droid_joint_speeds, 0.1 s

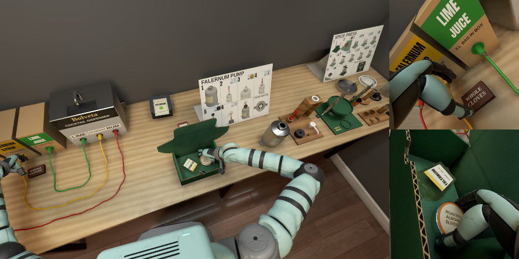R joints 62 74 -79 114 78 -35 20, 446 -207 895, 0 0 -100, 65 76 0, 62, tips 13 3 105, 18 77 106, 4 78 105. L joints 27 61 7 67 76 -80 22, 517 612 964, 0 -1 -100, -96 -28 0, 62, tips 13 -2 105, 18 -77 106, 3 -77 105. Torso joints 288. Base. Camera 114 -46 1797, 49 -13 -86, -18 -98 5

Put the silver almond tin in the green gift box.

[0.01, 0.00, 0.00, 0.00, 0.02, -0.01, -0.01, 0.41, -0.002, -0.057, 0.003, 0.002, 0.040, 0.000, -0.005, 0.020, 0.004, -0.03, -0.10, -0.02, -0.11, -0.11, 0.22, -0.21, 0.23, 0.000, 0.000, 0.000, 0.000, 0.000, 0.000, 0.000, 0.000, 0.000, 0.000, 0.000, 0.000, 0.00]
